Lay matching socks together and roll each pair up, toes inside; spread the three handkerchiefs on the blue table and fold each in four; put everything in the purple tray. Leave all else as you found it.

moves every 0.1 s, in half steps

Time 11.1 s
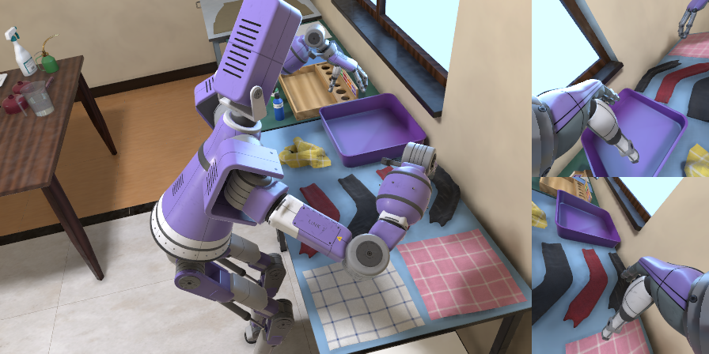C541 R580733486500600500547500588096t515488623i521606624m504606625r487607622e530707406 L548718600501599490404504526096t515512623i521394624m504394625r487393622e459707610

L582562426505536491500e564522481
L581556421506536491500e565516478
L575548418508536490500e565510476
L570542416512536490500e563502477
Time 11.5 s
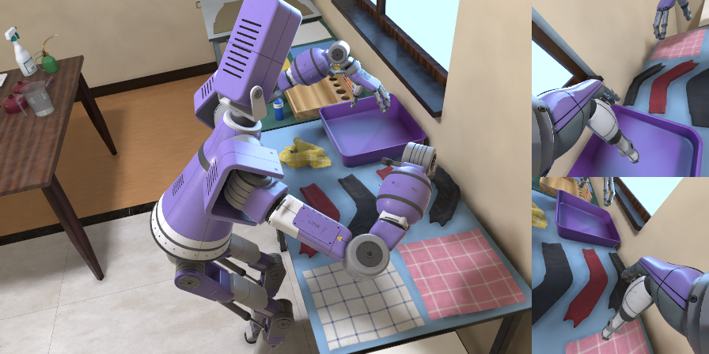C541 R580733486500600500547500588096t515488623i521606624m504606625r487607622e530707406 L564729583504600495414506551096t515512623i521394624m504394625r487393622e473710606

L563538420514534489500e559496477
L557534423515534491500e557492478
L549528432515530491500e551490481
L542524440515526491500e544488482
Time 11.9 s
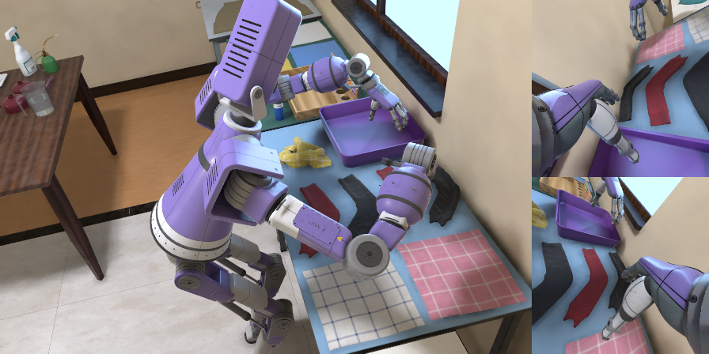C541 R580734486500600500547500588096t515488623i521606624m504606625r487607622e530707406 L575735570509600503427505568096t515512623i521394624m504394625r487393622e486709601

L534518449515524491500e538488483
L527514459513520492500e532488486
L521512468511516494500e525490490
L516508477509512494500e519492491
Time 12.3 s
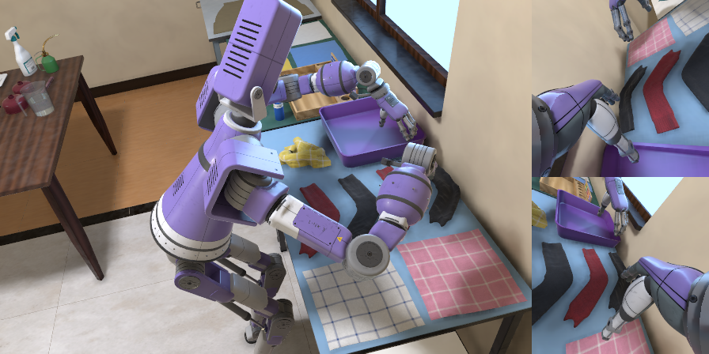C541 R580734486500600500547500588096t515488623i521606624m504606625r487607622e530707406 L582738561515598511439500579096t515512623i521394624m504394625r487393622e493707598

L510502486e511494494
L503502495
L500500500500500500500
hold
L500500500
Rt500501500i500499500m500499500r500499500 Lt500499500i500501500m500501500r500501500
